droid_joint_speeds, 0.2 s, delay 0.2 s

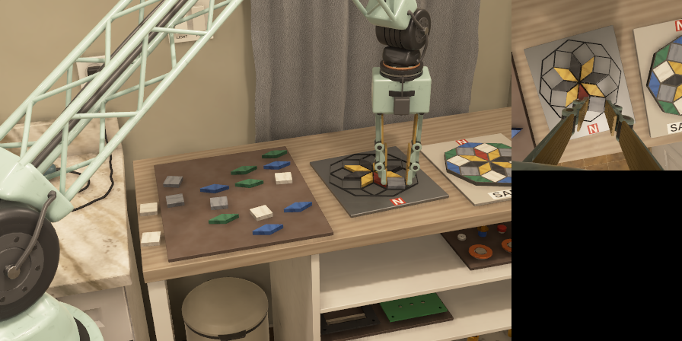R joints -14 57 78 0 45 -35, 939 219 43, 0 0 -100, 75 -66 0, 43. Torso joints 151. Camera -43 -733 792, 47 74 -48, 83 -56 -6

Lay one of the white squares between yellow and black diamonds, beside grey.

[-0.05, -0.14, 0.09, 0.00, 0.05, 0.01, 0.72, 0.000]
